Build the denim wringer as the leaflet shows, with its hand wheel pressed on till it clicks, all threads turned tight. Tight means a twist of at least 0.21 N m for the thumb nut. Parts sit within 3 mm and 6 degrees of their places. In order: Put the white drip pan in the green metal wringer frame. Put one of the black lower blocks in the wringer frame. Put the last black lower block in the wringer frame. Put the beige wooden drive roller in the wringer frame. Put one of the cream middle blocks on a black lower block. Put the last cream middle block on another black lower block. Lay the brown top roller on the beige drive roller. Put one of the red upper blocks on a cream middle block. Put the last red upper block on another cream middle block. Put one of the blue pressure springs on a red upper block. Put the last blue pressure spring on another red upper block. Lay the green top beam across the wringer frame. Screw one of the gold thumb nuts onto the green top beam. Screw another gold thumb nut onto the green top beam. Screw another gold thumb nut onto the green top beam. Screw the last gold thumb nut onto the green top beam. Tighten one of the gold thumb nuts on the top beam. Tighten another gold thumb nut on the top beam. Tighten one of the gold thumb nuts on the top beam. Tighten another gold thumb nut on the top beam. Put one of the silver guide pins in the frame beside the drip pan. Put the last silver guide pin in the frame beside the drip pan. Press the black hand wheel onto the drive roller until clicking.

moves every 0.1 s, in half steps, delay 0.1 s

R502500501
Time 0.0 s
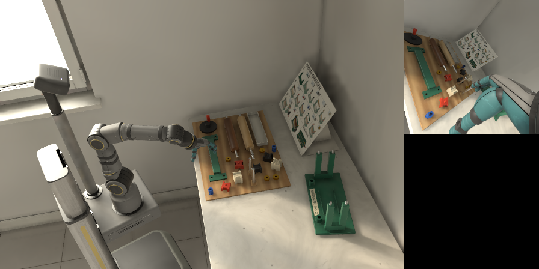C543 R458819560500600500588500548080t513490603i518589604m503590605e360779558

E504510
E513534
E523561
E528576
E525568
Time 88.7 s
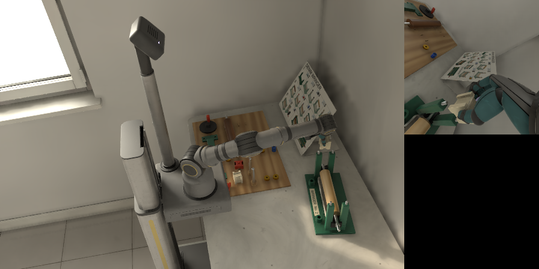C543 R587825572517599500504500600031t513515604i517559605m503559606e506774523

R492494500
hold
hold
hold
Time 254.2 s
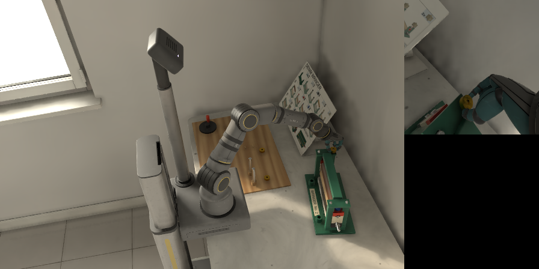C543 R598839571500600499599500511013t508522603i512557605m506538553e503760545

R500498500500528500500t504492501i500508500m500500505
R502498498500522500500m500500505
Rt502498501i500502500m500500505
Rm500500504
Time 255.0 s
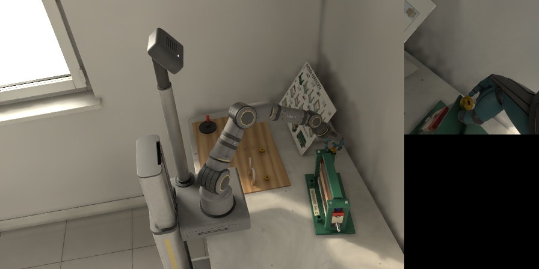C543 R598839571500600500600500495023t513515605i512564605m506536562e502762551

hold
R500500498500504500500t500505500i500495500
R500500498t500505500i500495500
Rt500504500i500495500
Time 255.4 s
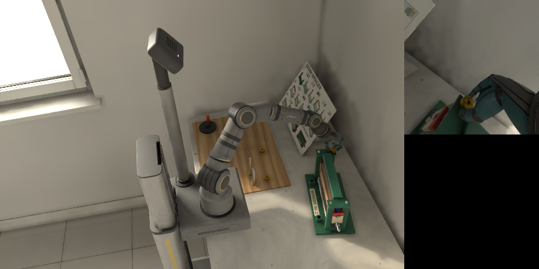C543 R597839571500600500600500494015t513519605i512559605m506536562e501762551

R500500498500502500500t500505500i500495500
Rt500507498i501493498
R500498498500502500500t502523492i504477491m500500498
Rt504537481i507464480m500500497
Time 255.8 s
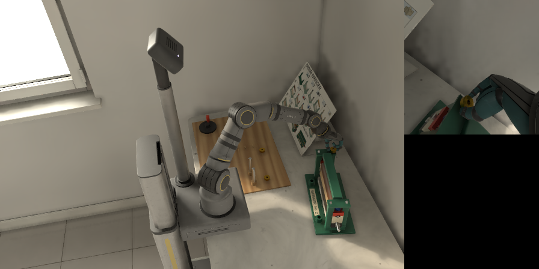C543 R597839571500600500600500493011t513523604i512556605m506536562e501762551

R500498500500504500500t505540477i508461476
R500498500500510500500t506540477i509461476m500500497
R500498500500514500500m500500497
R502498500502514500500
Rm500500497
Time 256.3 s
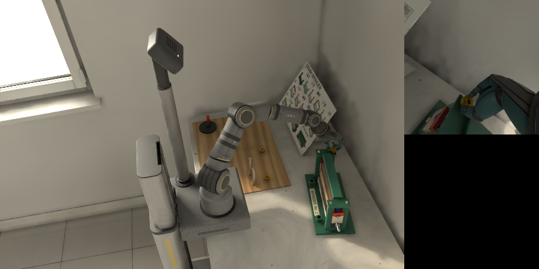C543 R597839571500600500599500489009t512524604i513556605m506536558e501763553

hold
R500498498
Rm500500498
hold
R500498498500508500500
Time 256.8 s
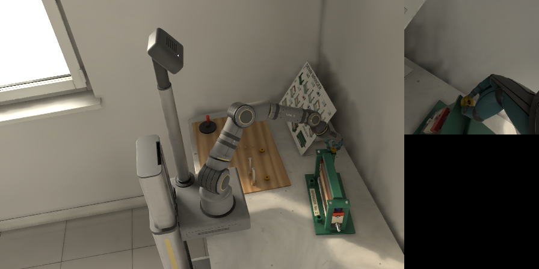C543 R597839572500600500599500485009t511524604i513556605m506536555e501764554

R502498498500522500500m500501499
R502498498500538500500
R500498498498546500500
R500498498498550500500
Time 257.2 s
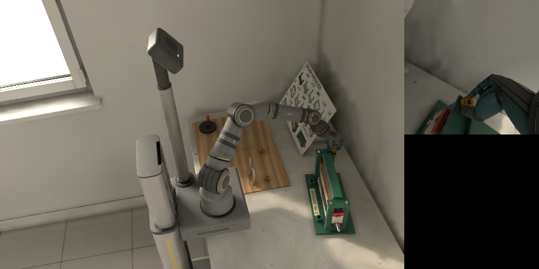C543 R597839572500600500597500476009t510524604i513556605m506537553e500765556

R500498496500550500500
R500498496500546500500t513539477
R500498494500536500500
R498498494500526500500
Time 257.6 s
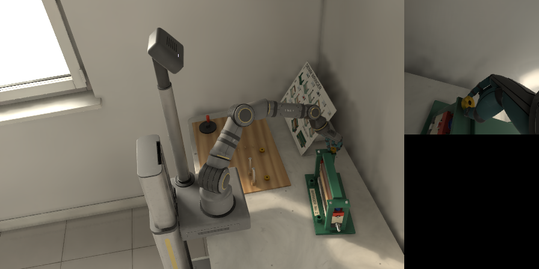C543 R598839572500600500587500451008t505525603i514555605m506537553e500771561

R500498498500498500500t516539477
hold
Rt517539477
hold
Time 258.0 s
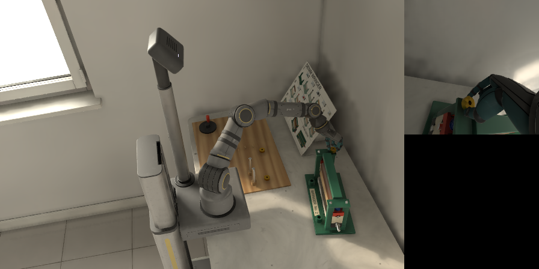C543 R598839572500600500584500446008t505525603i514555605m506537553e501773562

hold
R498498494500508502500t518540476
R496496492500516502500
R496496492500524502500
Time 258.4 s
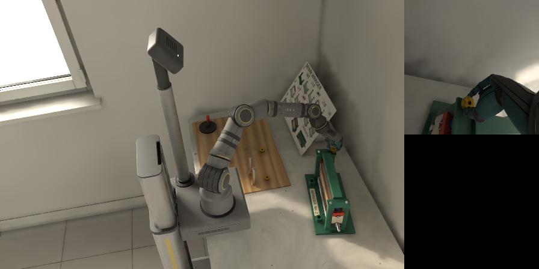C543 R598839572500600500585500447009t508525604i514555605m506537553e501772562

R498496494500528500500
R498498496500528500500
R498498496500528500500
R498498496500528500500
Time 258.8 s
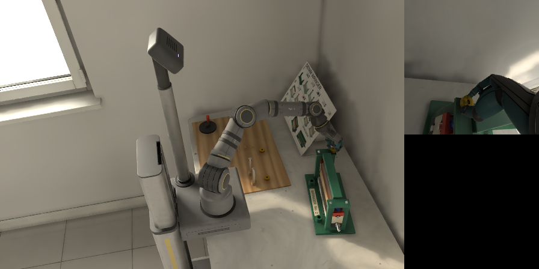C543 R597839571500600500576500436010t512524604i514555605m506537553e502775563

R498498496502528500500
R498498496500522500500i508462477
R500498498500496500500
hold
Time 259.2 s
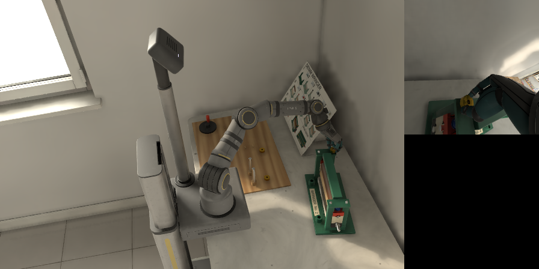C543 R597839571500600500568501426010t512524604i514555605m506537553e504778564

hold
R498498498500498500500
hold
Rt510533484i506469485
Rt504512497i501489497
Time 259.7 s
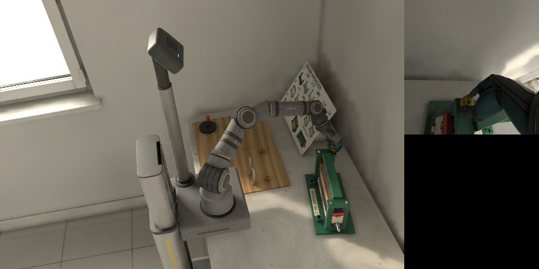C543 R597839571500600500572500431010t513524604i513556605m506537553e503777564

R498496498t500499500i500501500
R498494498t500499500i500501500
R500492498t500498500i500501500
R500490498t501498500i500501500
R500484498t501494500i500504500m500500501
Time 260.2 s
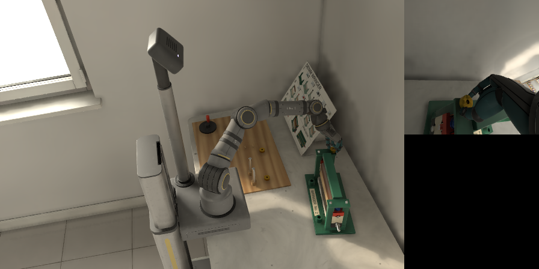C543 R597839571500600500572500430014t512521605i513559605m506537553e503777564

R500474498t500489500i500512500m500499505
R498460500500498500500t500486500i500516500m500499506
R486446508500490500500i500511500m500499506
R470438519500476500500i500503500m499500505
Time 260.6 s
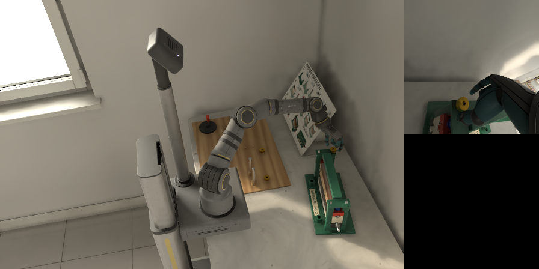C543 R597834571500600500572500430031t513510605i513572606m506536558e503776563

R439454543500452500500t500498500
R410480564500430500500
R388514581500414500500
R376540589500406500500
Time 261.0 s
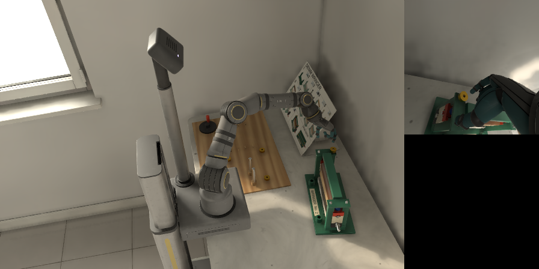C543 R587828579500600500588500452035t513506605i513572606m505536562e494766561

R374560591500404500500
R374572589500406502500
R376582587500406502500
R378586583500408502500
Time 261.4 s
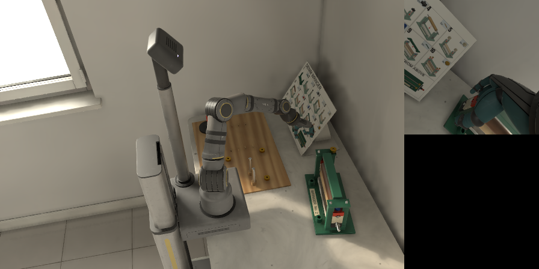C543 R567837594500600500600500502035t513506605i513572606m505536562e481756556

R380590581502408500500
R382594577502410500500
R382596575502410502500
R384598571502412502500
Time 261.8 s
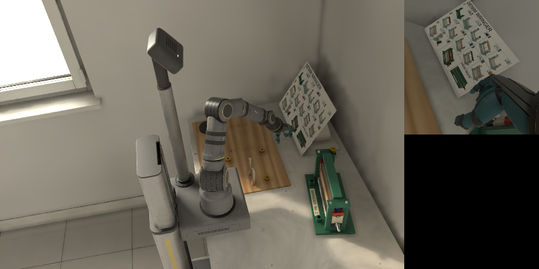C543 R548852607501600499586500551035t513506605i513572606m505536562e480754553

R388596565502414502500
R395592559502420502500
R417580546502436502500
R441564531502456502500
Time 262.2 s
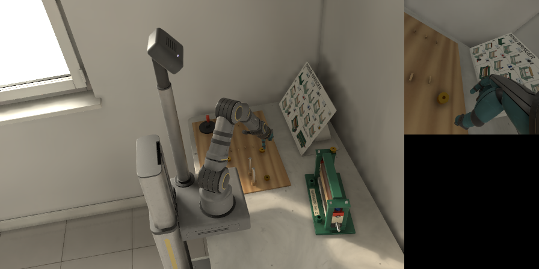C543 R530868618501600499553500585035t513506605i513572606m505536562e489758554

R468542515502476502500
hold
hold
hold
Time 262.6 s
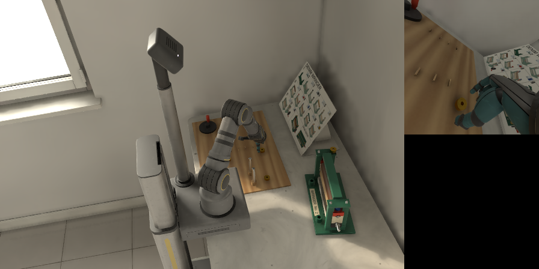C543 R524874621500600500540500592035t513506605i513572606m505536562e495763557

hold
R508506506500500500500t500502500i500499500
R514512510500498500500t500504500i500497500
R514522512t500504500i500496500
R510528506t500504500i500496500
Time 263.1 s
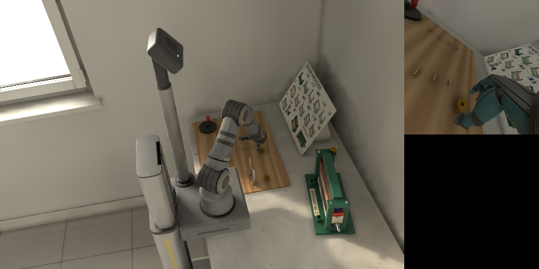C543 R524875622500600500540500592034t513507605i513572606m505536562e496764557

R504528502t500504500i500496500
R500526498t500504500i500495500
R500520498t500504500i500495500
R500520498t500504500i500494500
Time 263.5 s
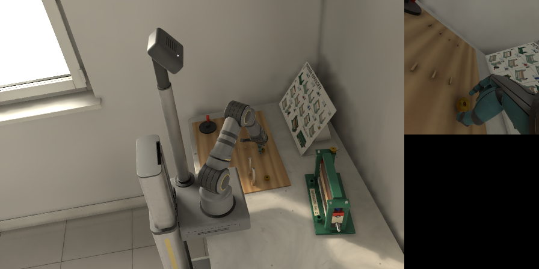C543 R526880623500600500539500592026t513512605i513566606m505536562e497767560

Rt500504500i500494500
Rt500504500i500494500
Rt500505500i500494500
Rt500505500i500494500
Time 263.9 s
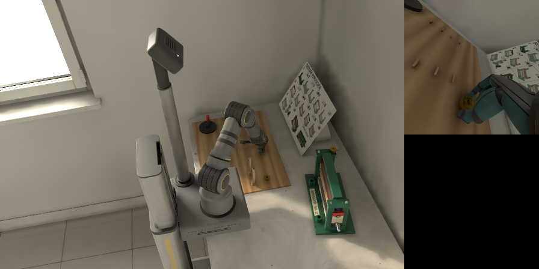C543 R526882623500600500539500592019t513517605i513559606m505536562e498769561

Rt500505500i500493500
Rt500502499i500496499
Rt500506498i501492497m500500499
Rt500511497i501489496m500500497
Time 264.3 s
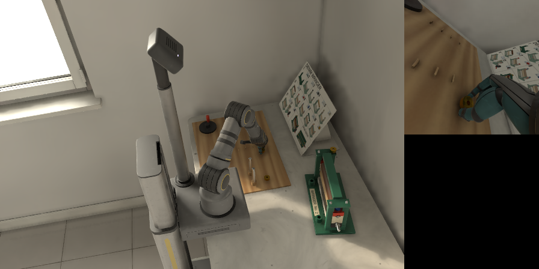C543 R526882623500600500539500592015t513519605i513556606m505536562e498769561

Rt501512497
Rt501512497m500500497
Rm500500497
R502496498i502490497
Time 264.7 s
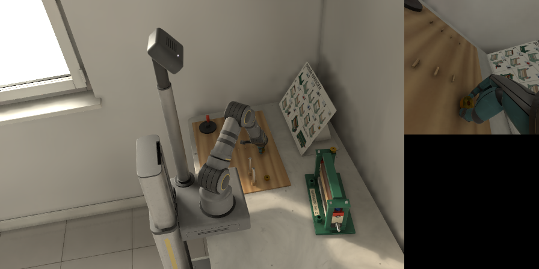C543 R526882623500600500539500592013t512520604i513554605m505537559e498769561

R500486498m500500497
R500470498
R506452492
R518436480t501511498m500500498
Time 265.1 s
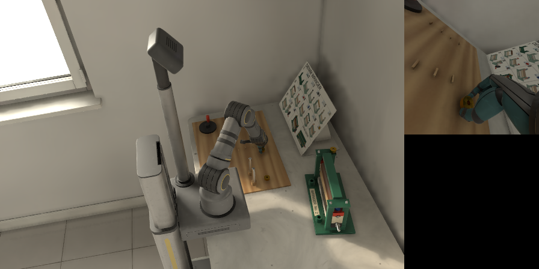C543 R526881623500600500539500592013t512520604i513555605m505537556e497768561

R537420463500504500500
R555404443500514500500
R570392428500526500500t502511498m500501499
R578388418500538500500
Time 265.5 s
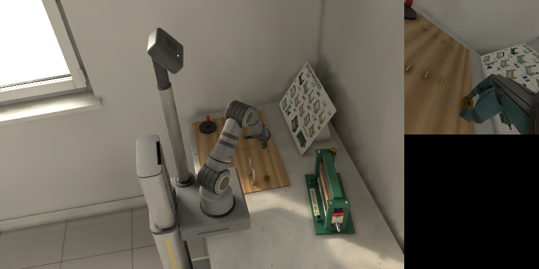C543 R530869618500600500541500591013t512520604i513555605m505537554e499761551

R582390410500546500500
R582392408500552500500
R584394404500558500500
R584394402500562502500
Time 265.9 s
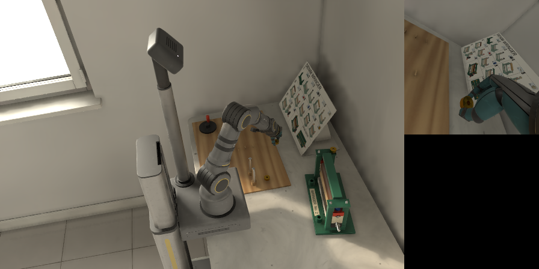C543 R543852605500600500561500579014t513520604i513555605m505538553e495751537

R586400400500568502500
R588406400500576500500
R588416406498582500500
R586430414498586500500
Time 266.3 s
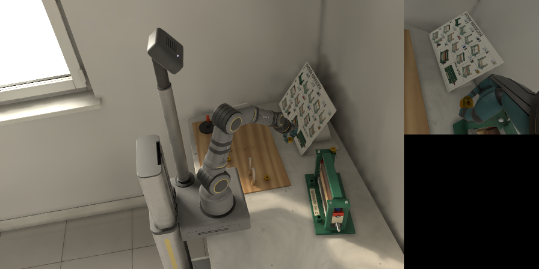C543 R556836589500600501585500553014t513520604i513555605m505538553e486746529

R586448424498588500500
R582470436500592498500
R579494452498590498500e547524539
R573518468498588498500
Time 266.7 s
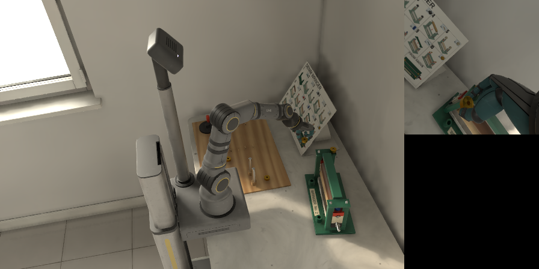C543 R568827577499600500599501513014t513520604i513555605m505538553e486746530

R564534482498576498500
R550544491500562498500
R534538497500542498500
R520526498
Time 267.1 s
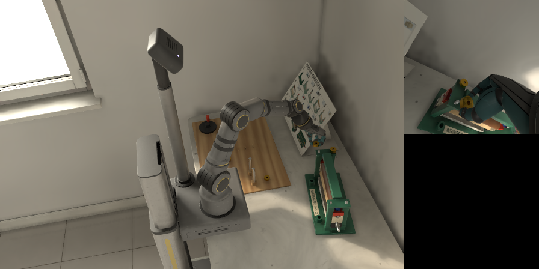C543 R580830572500600500593500463014t513520604i513555605m505538553e495752538

hold
hold
hold
hold
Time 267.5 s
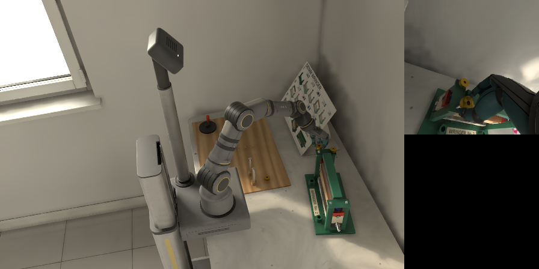C543 R583834572500600500589500454014t513520604i513555605m505538553e498755541

R500506498502500500500
R502512496
R502516496504502500500
R502514498
R502512498
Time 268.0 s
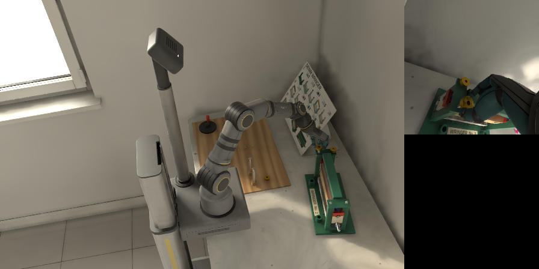C543 R583835572500600501589500454014t513520604i513555605m505538553e499755541

R500512498500500500500
R500512498
R500514498
hold
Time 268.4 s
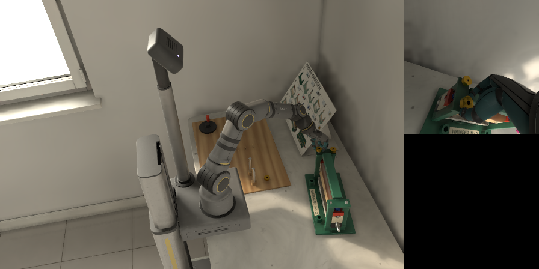C543 R583838572500600502588500453014t513520604i513555605m505538553e499755542

hold
hold
hold
R498494500498500502500t501505499i500495499
R496488500t500499500i500499500
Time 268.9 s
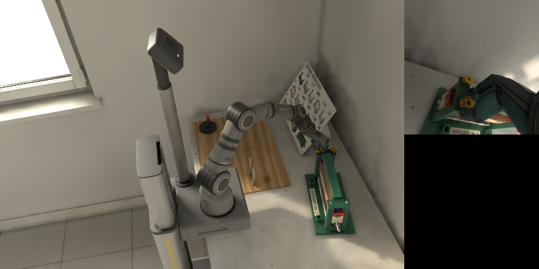C543 R583839572500600501588500453013t513520604i513555605m505538553e500756542

R492486500i500501500
R488488496498500500500t500498500i501501500
R480500490t500497500i501501500
R470510487t500496500i500501499
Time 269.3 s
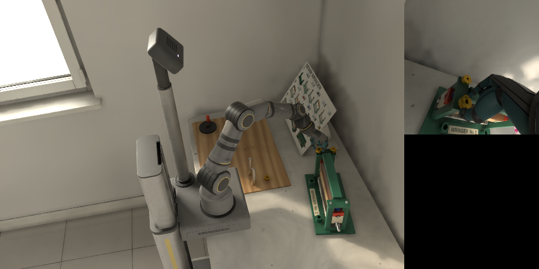C543 R582837572500600500588500453017t513519604i513559606m505538553e499755542

R454512501t500492500i500507499m500499503
R442512519t500495500i499507499m500500505
R447508535m500500505
R467504545m500500505
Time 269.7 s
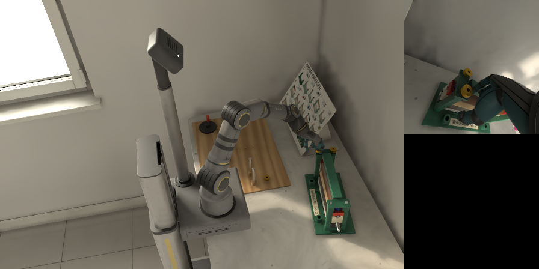C543 R575838572500600500588500453030t513513604i512573605m505537557e496753541

R501502544i502493500m500500504
R531502537i503491500m500500503
R559500523i503492500m500500502
R572498494i502500501
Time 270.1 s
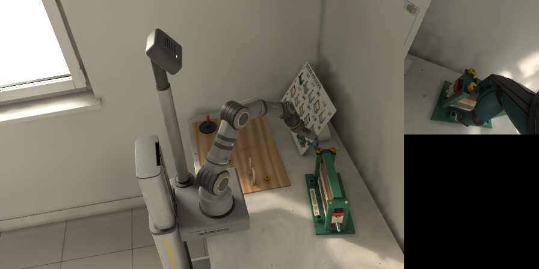C543 R574838578500600500588500452024t513512604i512561604m505537561e495754544

R553490465i501506502
R525482451i500509502
R495492450i499509501
R473506459i499506500
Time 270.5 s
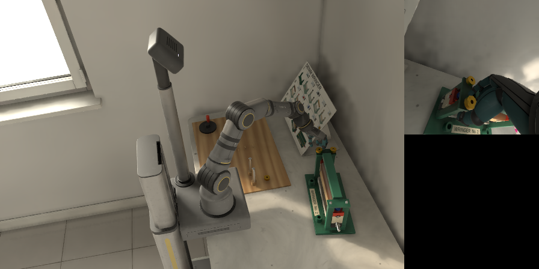C543 R581837575500600500588500453025t513512604i515564605m505537562e499756544

R456514489i499501500
R446514517i499499500
R451514535i499496500
R469508545i500493500
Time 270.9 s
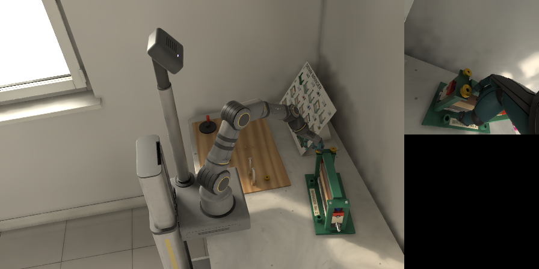C543 R575838572500600500588500453030t513512604i512573605m505537562e496753541

R501502544i502490500
R531502537i503491500
R560500511i502496500
R566496486
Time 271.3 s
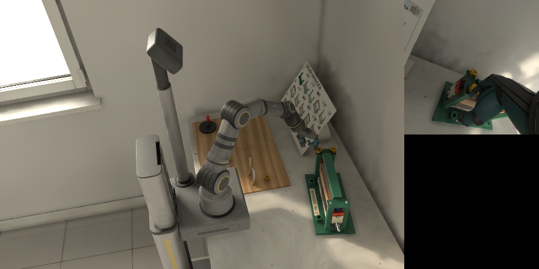C543 R574839578500600500588500453024t513512604i513560605m505537562e496754544

R551486465i501505501
R525480451i500510501
R497490448i499511501
R475506457i499509500
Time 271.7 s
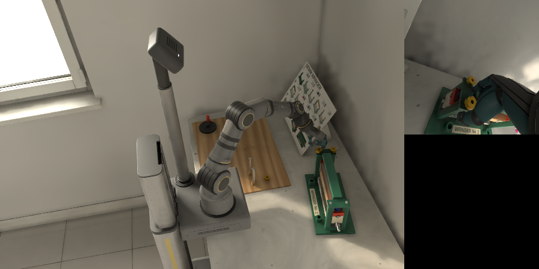C543 R581837574500600500589500454025t513512604i515564605m505537562e499756544

R456514489i498504500
R446514517i499500500
R451512535i498496500
R469508545i499493500
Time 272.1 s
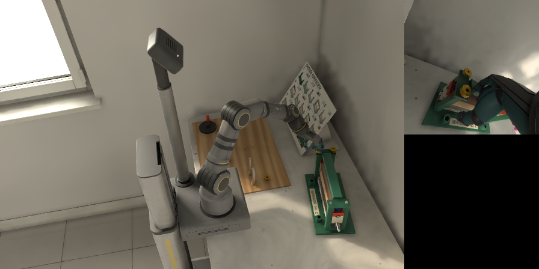C543 R575838572500600500588500453030t513512604i512573605m505537562e495753541

R501502544i502491500
R531502537i503491500
R560500513i502495500
R566496488i501500501
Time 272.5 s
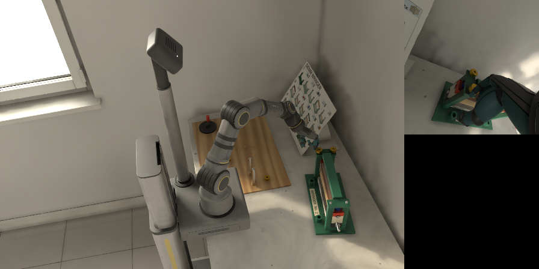C543 R573839578500600499588500453025t513512604i512562605m505537562e496754544

R551486465i501505501
R527480453i500510501
R509480458i499512501
R499486472i499509500
